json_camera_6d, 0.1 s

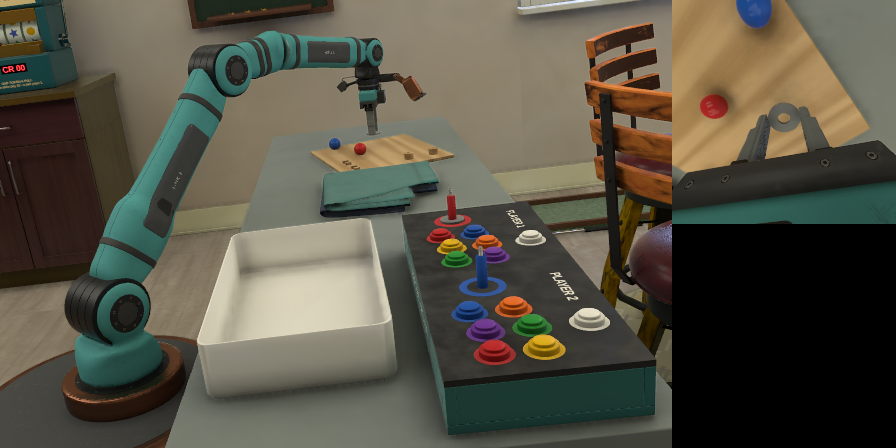R 110 -281 2164, 11 94 32, 19 -33 92, 39. Base. Camera 1238, -12 -94 -32
{"arm": {"position": [0.110, -0.281, 2.164], "rotation": [-0.976, 0.047, 0.213, 0.186, -0.333, 0.924], "gripper": 0.039}, "base": [0.000, 0.000, 0.000]}

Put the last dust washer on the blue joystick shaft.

{"arm": {"position": [0.105, -0.330, 2.109], "rotation": [-0.976, 0.046, 0.213, 0.186, -0.333, 0.924], "gripper": 0.036}, "base": [0.000, 0.000, 0.000]}
